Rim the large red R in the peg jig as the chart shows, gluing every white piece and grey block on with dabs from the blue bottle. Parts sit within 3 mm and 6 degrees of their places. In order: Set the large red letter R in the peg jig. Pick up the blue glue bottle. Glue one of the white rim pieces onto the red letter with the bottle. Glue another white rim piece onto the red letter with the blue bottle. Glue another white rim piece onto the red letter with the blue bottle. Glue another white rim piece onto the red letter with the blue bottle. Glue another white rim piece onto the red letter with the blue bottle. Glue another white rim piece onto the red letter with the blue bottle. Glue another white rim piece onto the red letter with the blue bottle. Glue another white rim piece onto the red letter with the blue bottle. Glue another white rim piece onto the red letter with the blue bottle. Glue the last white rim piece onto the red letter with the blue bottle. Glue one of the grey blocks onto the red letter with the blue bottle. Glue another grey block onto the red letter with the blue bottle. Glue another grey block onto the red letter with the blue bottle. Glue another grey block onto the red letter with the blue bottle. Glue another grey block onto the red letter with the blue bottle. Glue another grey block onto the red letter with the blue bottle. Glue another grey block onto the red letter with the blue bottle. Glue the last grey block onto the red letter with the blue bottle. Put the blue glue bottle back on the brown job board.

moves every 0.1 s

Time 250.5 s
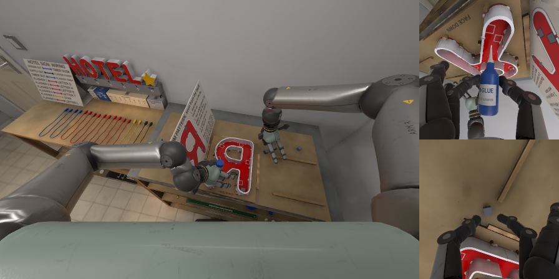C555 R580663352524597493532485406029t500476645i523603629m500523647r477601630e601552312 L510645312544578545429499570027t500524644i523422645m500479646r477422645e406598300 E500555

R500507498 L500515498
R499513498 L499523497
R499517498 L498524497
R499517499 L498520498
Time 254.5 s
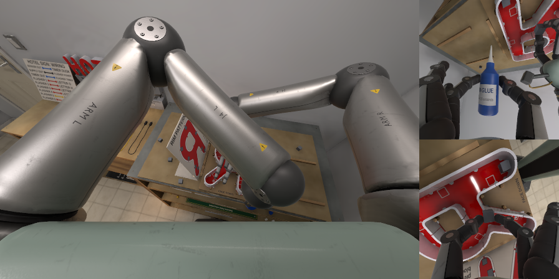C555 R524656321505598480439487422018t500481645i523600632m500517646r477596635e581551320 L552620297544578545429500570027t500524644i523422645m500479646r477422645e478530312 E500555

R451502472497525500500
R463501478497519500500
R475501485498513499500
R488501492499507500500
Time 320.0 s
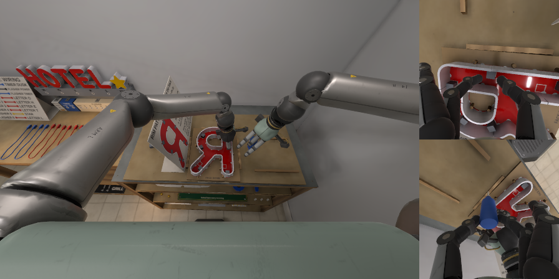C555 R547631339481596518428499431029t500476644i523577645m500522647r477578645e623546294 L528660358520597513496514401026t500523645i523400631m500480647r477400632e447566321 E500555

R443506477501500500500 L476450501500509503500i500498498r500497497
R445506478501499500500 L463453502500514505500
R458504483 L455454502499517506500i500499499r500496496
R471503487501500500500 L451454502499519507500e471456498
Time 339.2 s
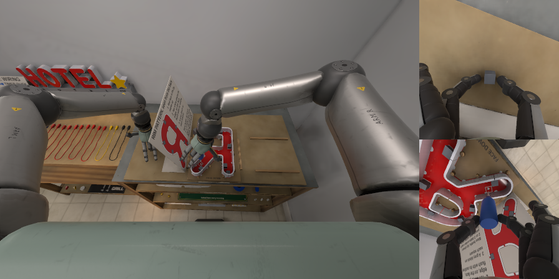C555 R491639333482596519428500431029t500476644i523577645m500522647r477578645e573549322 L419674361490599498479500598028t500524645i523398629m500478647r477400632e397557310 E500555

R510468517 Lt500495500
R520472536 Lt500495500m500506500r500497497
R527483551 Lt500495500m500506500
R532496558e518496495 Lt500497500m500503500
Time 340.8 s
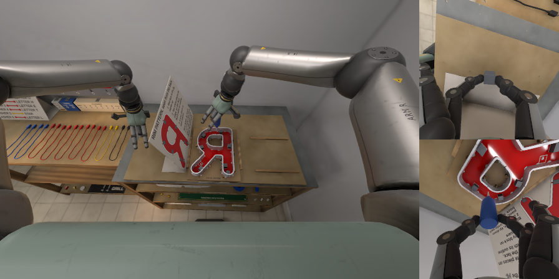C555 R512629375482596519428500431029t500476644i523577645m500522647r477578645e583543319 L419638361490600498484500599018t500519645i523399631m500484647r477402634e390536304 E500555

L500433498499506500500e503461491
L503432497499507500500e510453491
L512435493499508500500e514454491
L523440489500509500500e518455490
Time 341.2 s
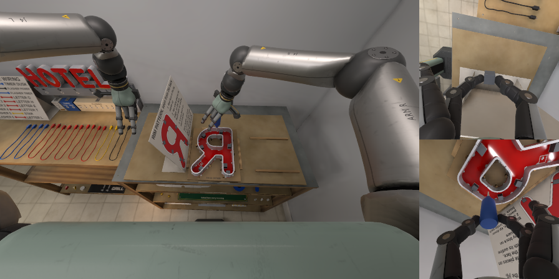C555 R512629375482596519428500431029t500476644i523577645m500522647r477578645e583543319 L420610360490600499495501600018t500519645i523399631m500484647r477402634e392517298 E500555

L539454483500512500500e520465494
L552471478500513500500e518482501
L560487476500514500500e520492508
L562500475500514499500e523496513
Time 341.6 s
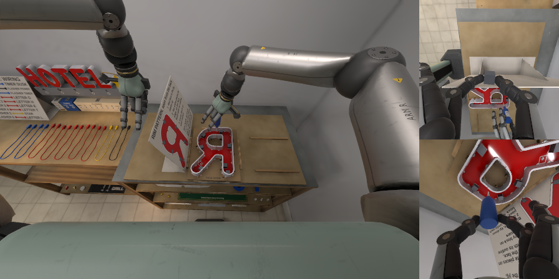C555 R512629375482596519428500431029t500476644i523577645m500522647r477578645e582543320 L441596352490599501514500599018t500519645i523399631m500484647r477402634e399506297 E500555

L560514476500513499500e526501517
R501499499 L557524477500513499500e528506521
L549537479500513500500
L543547481501513500500
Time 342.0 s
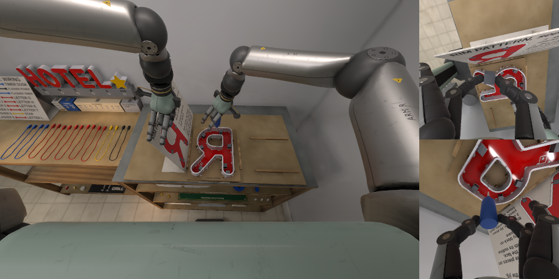C555 R512629375481596519428500431029t500476644i523577645m500522647r477578645e582543320 L465607342490599503534500594018t500519645i523399631m500484647r477402634e410509306 E500555

L535554485500512499500
L530558487500511499500
L528559488500511500500e531534522
L527559487501511500500e534534519
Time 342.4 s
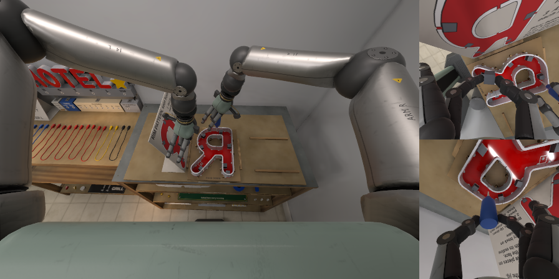C555 R512629375482596519428500431029t500476644i523577645m500522647r477578645e582543319 L479631336491599505549500587018t500519645i523399631m500484647r477402634e423522316 E500555

L527558487501511500500e534538517
L526553488500510500500e533537513
L520542490500508500500
L513528494501505499500
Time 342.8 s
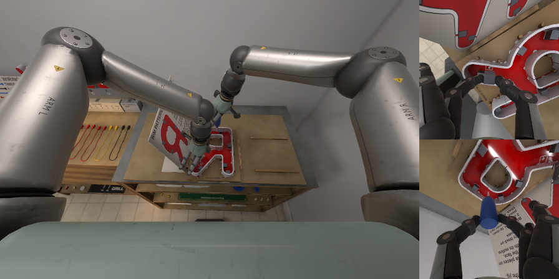C555 R512629375481596519428500431029t500476644i523577645m500522647r477578645e582543319 L490654331491599506562501579018t500519645i523399631m500484647r477402634e437537321 E500555

L506514496501502499500
hold
hold
hold
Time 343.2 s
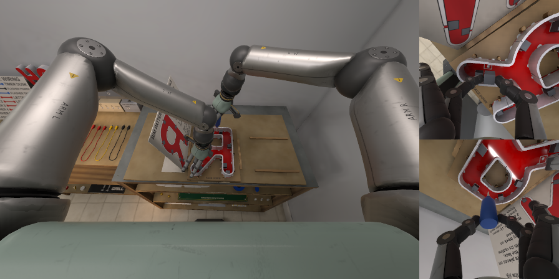C555 R512629375481596519428500431029t500476644i523577645m500522647r477578645e582542319 L492658331492599507563500578018t500519645i523399631m500484647r477402634e439540322 E500555

hold
hold
hold
R498499498 L499499499
L498500499
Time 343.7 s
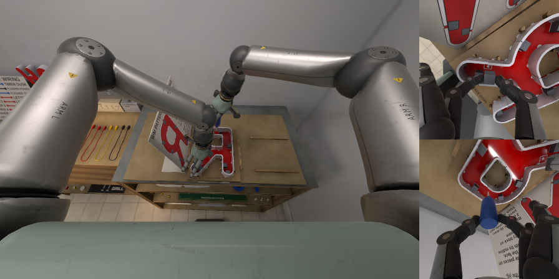C555 R512629375481596519428500431029t500476644i523577645m500522647r477578645e582543319 L491658331492599507563499578018t500519645i523399631m500484647r477402634e439540322 E500555

hold
L499499499
hold
hold
L499507500500501501500
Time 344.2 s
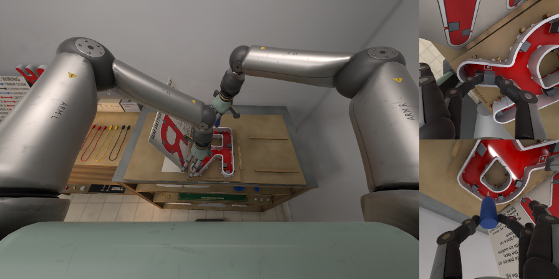C555 R512629375481596519428500431029t500476644i523577645m500522647r477578645e582543319 L491658331492599507563499578018t500519645i523399631m500484647r477402634e439540322 E500555

L499515501499502502500
L497518500e501520502
L495517499500501500500e495524501
R499499499 L495515499e495519501
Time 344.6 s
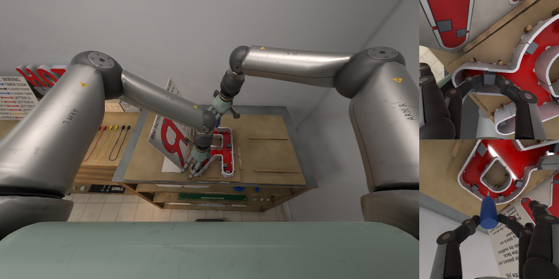C555 R512628375481596519428500431029t500476644i523577645m500522647r477578645e582542319 L490665331491599506565501576018t500519645i523399631m500484647r477402634e439546323 E500555

L497513498
L499509499
L499508497
L500503499
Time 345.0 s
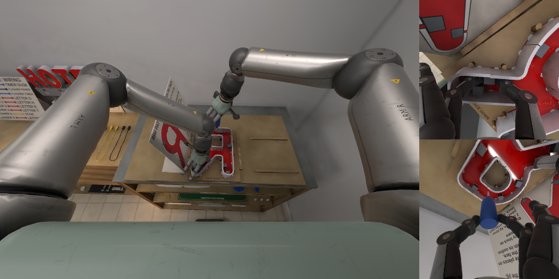C555 R512630375482596519428500431029t500476644i523577645m500522647r477578645e582543320 L489671331491599506565501576018t500519645i523399631m500484647r477402634e439552323 E500555

hold
hold
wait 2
L500498499
L500496499
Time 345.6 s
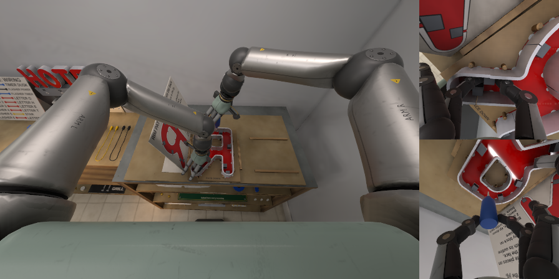C555 R512630375481596519428500431029t500476644i523577645m500522647r477578645e582543319 L489671331491599506565501576017t500519645i523399631m500484647r477402634e439552323 E500555

hold
L501499499500499500500
L501501499
L500502499
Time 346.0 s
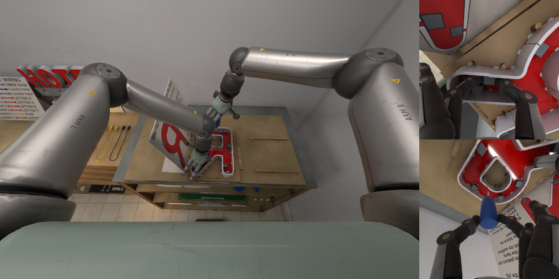C555 R512630375481596519428500431029t500476644i523577645m500522647r477578645e582543319 L490671331491599506564501577017t500519645i523399631m500484647r477402634e439552323 E500555

hold
hold
hold
L500500499t500499500m500501500r500498499
Lt500499500m500501500r500499500
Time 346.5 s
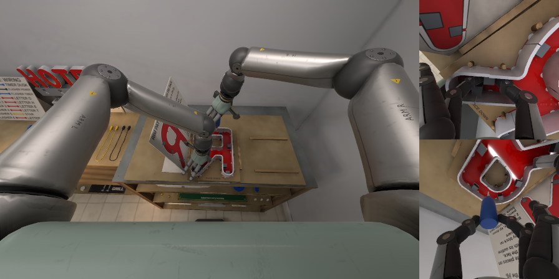C555 R512630375481596519428500431029t500476644i523577645m500522647r477578645e582543320 L490672331491599506564501577018t500519645i523399631m500484647r477402633e439552323 E500555

Lt500501500m500499500
hold
Lt500502500m500498500
Lt500502500
Lt500503500m500497500
L499496499t500502500i500499499r500497497
L499484499t500501500r500496496
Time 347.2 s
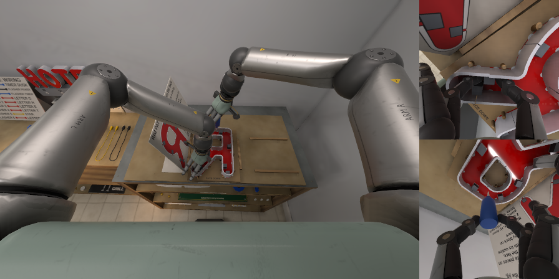C555 R512630375481596519428500431029t500476644i523577645m500522647r477578645e582543319 L490671331491599506564501577024t500522645i523399631m500480647r477403634e439552323 E500555

L500471498501499499500
L501459493503497494500i500498498r500493494
L502455486504494487500
L503463475507488475500r500496496
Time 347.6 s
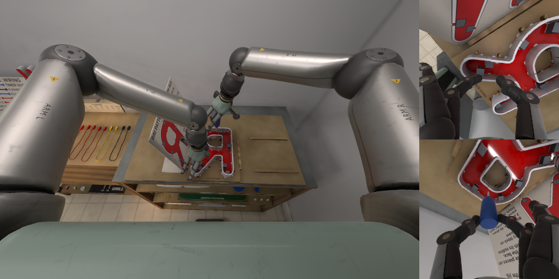C555 R511630375481596519428500431029t500476644i523577645m500522647r477578645e581543319 L491654328505599511558488581025t500522645i523400631m500480647r477398630e428542321 E500555

R498498497500499500500 L505476466508484464500i500497497r500498498e414509476
R498497491498495504500 L504484463507483460500e408525465
R499496485496490508500 L505487465504484461500
R502495478494484514500 L504489469502485463500
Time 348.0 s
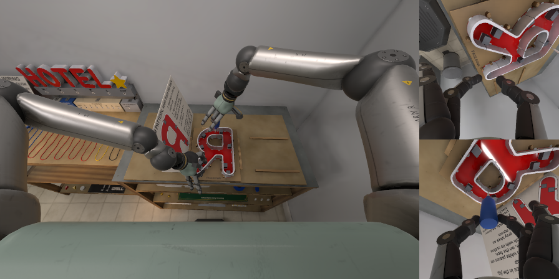C555 R511628371472595513436491423029t500476644i523577645m500522647r477578645e587543318 L495645313553581526520458589025t500522645i523400631m500479647r477398629e392551307 E500555

R503494472493479519500 L500491476501487465500
R504493467494476523500 L496492480500488463500
R503493462495474527500 L490492483500489459500e462536431
R502495458497474531500 L484491487500489456500e480528450
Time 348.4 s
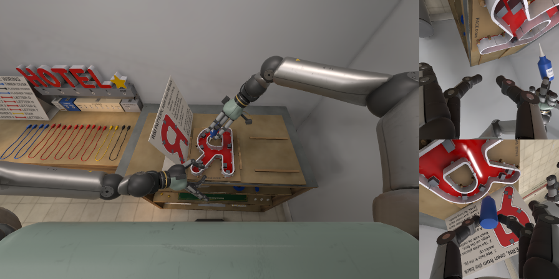C555 R511625356440579489476468408029t500476644i523577645m500522647r477578645e603550312 L492640306583541538479460589025t500522645i523400631m500479647r477398629e367571277 E500555

R501497457499475535500 L478491492499491455500
R500498459501477537500 L475492495498495455500
R500500458503480539500 L474492497498499455500
R500501457505484540500 L475493497498501458500
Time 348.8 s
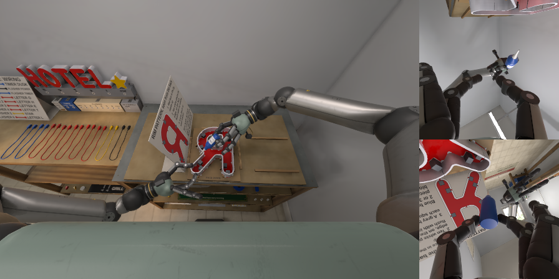C555 R510624337414538466524472407029t500476644i523577645m500522647r477578645e615565302 L482634306589485543455488589025t500522645i523400631m500479647r477398629e367584266 E500555

R499502456506488541500 L481494496499503467500
R499502460506492538500 L489496495500503478500
R499503468504495530500 L495499496
R499502478503498520500 L499500497501500497500
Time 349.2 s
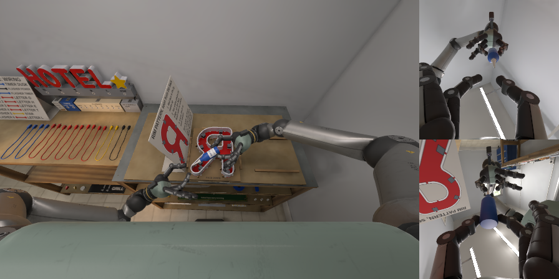C555 R509624322410497457543497410029t500476644i523577645m500522647r477578645e617581294 L477632305583462540456500590025t500522645i523400631m500479647r477398629e373597264 E500555

R499500489501500510500 L500500499501500499500
hold
hold
hold
hold
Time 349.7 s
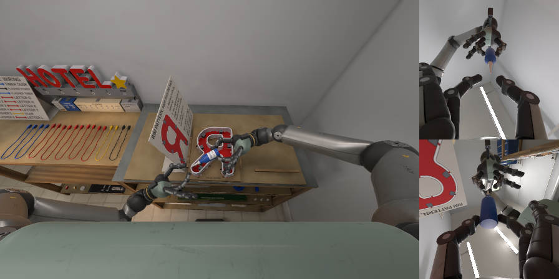C555 R509624320410492457543499410029t500476644i523577645m500522647r477578645e617585292 L477632305583461540456500590025t500522645i523400631m500479647r477398629e373597264 E500555

hold
hold
L501500498
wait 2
L507498502
L514497506501500499500t500503500m500497500e509506511
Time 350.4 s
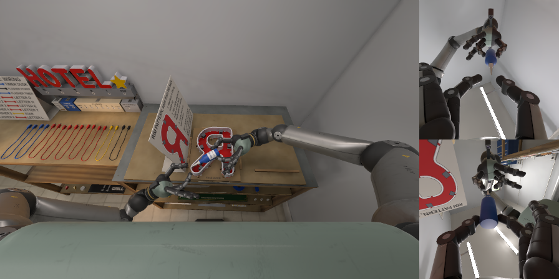C555 R509624320410492457543499410029t500476644i523577645m500522647r477578645e617585292 L479632305583461540457500590025t500522645i523400631m500479647r477398629e374598265 E500555

L520495510501500497500t500507500m500493500
L524495512501501497500t500510500m500490500
L525495512501501498500
L524494511501500498500
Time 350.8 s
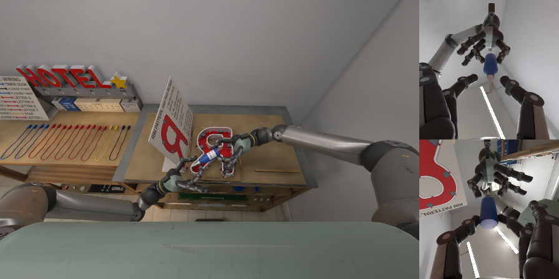C555 R509624320410492457543499410029t500476644i523577645m500522647r477578645e617585292 L489630311582457539457500591043t500531645i523400631m500470647r477398629e380603270 E500555

L520495509501500499500
L517495506
L513495505
L511496504
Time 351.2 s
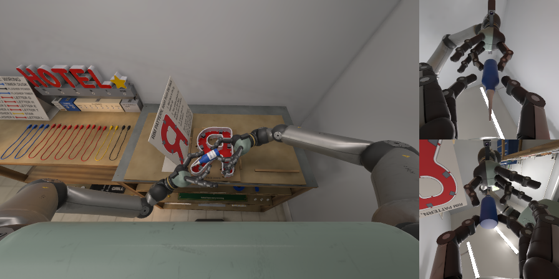C555 R509624320410492457543499410029t500476644i523577645m500522647r477578645e617585292 L496628314581456538457500590045t500532645i523400631m500469647r477398629e384605273 E500555

L506498502
L502499500
hold
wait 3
L499499499
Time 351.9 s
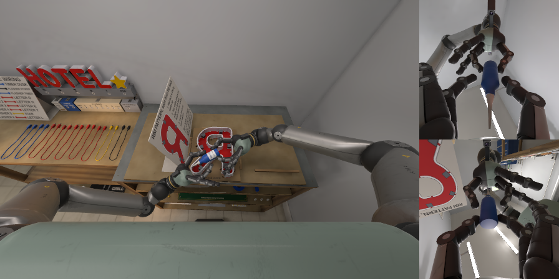C555 R509624320410492457543499410029t500476644i523577645m500522647r477578645e617585292 L497628315581456538457500590045t500532645i523400631m500469647r477398629e385605274 E500555

hold
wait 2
L501498500t500496500i500498498m500505500
L501497501t500495500m500506500
Rt500509497m500488496 Lt500495500m500506500
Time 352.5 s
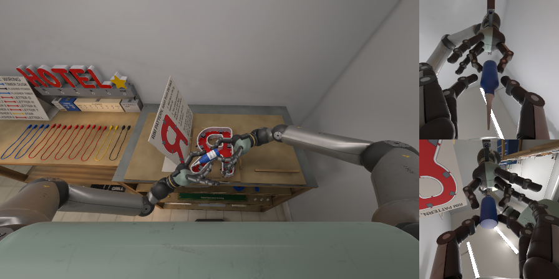C555 R509624320410492457543499410029t500476644i523577645m500522647r477578645e617585292 L497627315581456538457500591040t500530645i523400632m500472647r477398629e385605274 E500555

Lt500494500m500506500
Lt500494500i500497497m500506500
Lt500494500m500506500
Lt500499500m500503499
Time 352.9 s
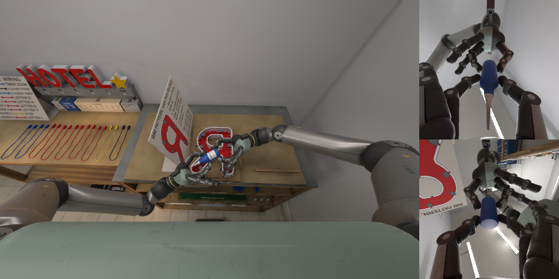C555 R509624320410492457543499410028t500476644i523577645m500522647r477578645e617585292 L497627315581456538457500590030t500525646i523401632m500477648r477398629e385605274 E500555

Lt500496498i500498498m500508497r500502502
Lt500493497i500501500m500513495r500506505
Lt500491497i500504503m500515495
Rt500506498m500491497 Li500505504m500514495r500506505
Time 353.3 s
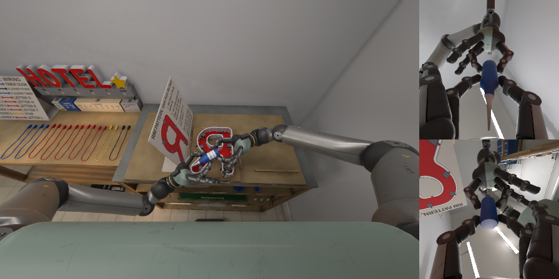C555 R509624320410492457543499410028t500476644i523577645m500522647r477578645e617585292 L497627315581456538457500591028t500525645i523407637m500479647r477403633e385605274 E500555

Rt500502499m500497499 Li500504503r500506505
R501500499t500499500m500501500 Li500503502r500506505
Lt500491498r500507505
Rt500499500m500501500
